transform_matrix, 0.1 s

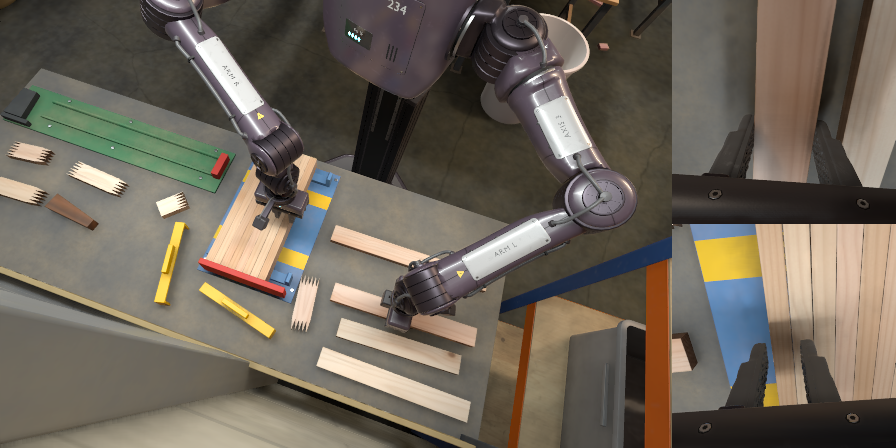R 440 -6 94, -1 0 -100, 27 -96 0, 26. L 466 340 31, 0 0 -100, 96 30 0, 44. Base. Camera 699 261 933, -35 -17 -92, -57 82 6
right matrix: 0.963 0.269 -0.009 0.440 0.269 -0.963 0.001 -0.006 -0.008 -0.004 -1.000 0.094; gripper: 0.026
left matrix: -0.295 0.955 0.002 0.466 0.955 0.295 0.002 0.340 0.001 0.002 -1.000 0.031; gripper: 0.044
base: 0.000 0.000 0.000

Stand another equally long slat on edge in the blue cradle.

right matrix: 0.957 0.290 -0.019 0.441 0.290 -0.956 0.045 0.000 -0.005 -0.048 -0.999 0.127; gripper: 0.027
left matrix: -0.253 0.967 0.030 0.465 0.967 0.253 0.011 0.331 0.003 0.032 -0.999 0.065; gripper: 0.035
